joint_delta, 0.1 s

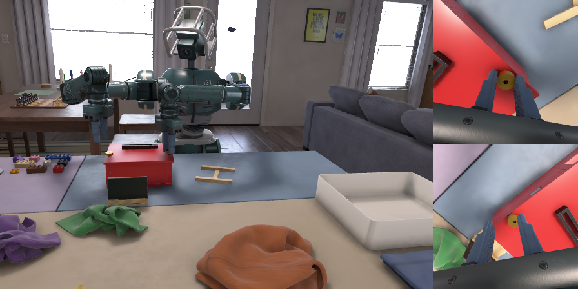R joints 90 63 -72 95 -88 109 148, 459 -362 174, -1 0 -100, -90 43 1, 33. L joints 96 -10 -88 63 -86 93 -163, 455 -128 124, 0 -1 -100, 84 55 0, 25. Torso joints 265. Base. Camera 1606 -183 507, -94 19 -30, 18 98 4

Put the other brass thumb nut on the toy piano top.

L502500497500502498625515 B500500500
